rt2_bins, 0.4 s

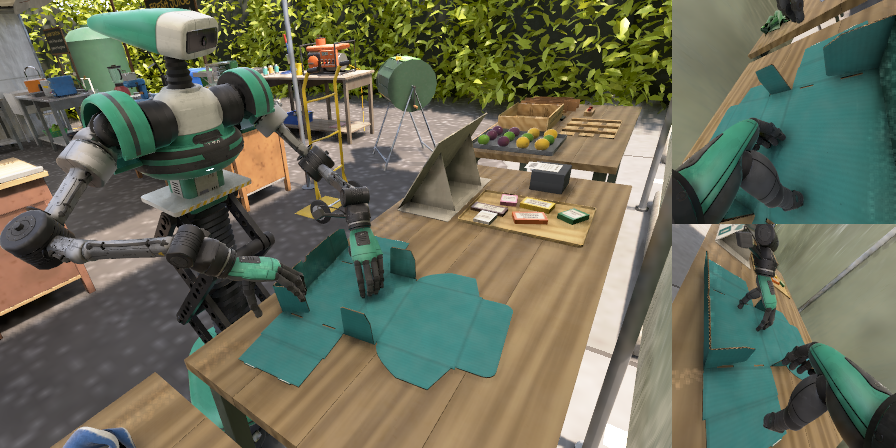R 517 -204 115, 23 10 -97, 53 82 21, 78, tips 14 1 125, 21 93 126, 4 93 125, -13 94 122, -27 94 107. L 547 50 16, 1 -1 -100, -71 70 -1, 81, tips 12 1 124, 21 -95 126, 3 -95 125, -12 -97 122, -27 -96 107. Base. Camera 1037 -611 618, -57 68 -46, 79 60 -9

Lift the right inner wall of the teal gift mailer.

0 136 85 104 126 126 136 35 129 126 128 128 130 128 128 129 128 128 130 128 128 129 128 128 128 128 128 128 128 39 128 128 128 128 128 128 128 128 128 128 128 128 128 128 128 128 128 128
